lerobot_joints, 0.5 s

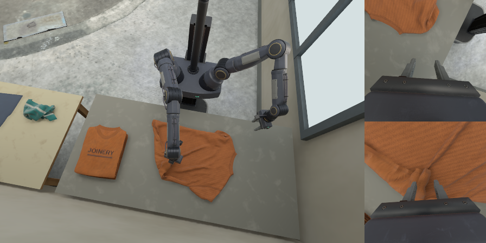R joints -24 86 -37 33 19 71 24, 657 -21 883, -1 0 -100, 23 97 0, 45. L joints 73 22 41 97 -25 60 -98, 367 469 1012, 5 -17 -98, -96 -27 0, 50. Torso joints 591. Base. Camera 865 26 2069, -38 -3 -92, -17 98 4
{"right_j1.pos": -24.1, "right_j2.pos": 86.1, "right_j3.pos": -36.8, "right_j4.pos": 32.7, "right_j5.pos": 18.9, "right_j6.pos": 71.0, "right_j7.pos": 24.4, "right_grip.pos": 41, "left_j1.pos": 72.7, "left_j2.pos": 22.1, "left_j3.pos": 41.2, "left_j4.pos": 96.9, "left_j5.pos": -24.7, "left_j6.pos": 59.6, "left_j7.pos": -98.5, "left_grip.pos": 45, "t1.pos": 590.6, "forward.pos": 0.0, "left.pos": 0.0, "turn_left.pos": 0.0}

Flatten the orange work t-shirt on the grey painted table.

{"right_j1.pos": -21.5, "right_j2.pos": 91.8, "right_j3.pos": -37.9, "right_j4.pos": 26.8, "right_j5.pos": 20.5, "right_j6.pos": 70.6, "right_j7.pos": 38.7, "right_grip.pos": 41, "left_j1.pos": 72.7, "left_j2.pos": 22.1, "left_j3.pos": 41.2, "left_j4.pos": 96.9, "left_j5.pos": -24.7, "left_j6.pos": 59.6, "left_j7.pos": -98.5, "left_grip.pos": 45, "t1.pos": 590.7, "forward.pos": 0.0, "left.pos": 0.2, "turn_left.pos": 0.0}
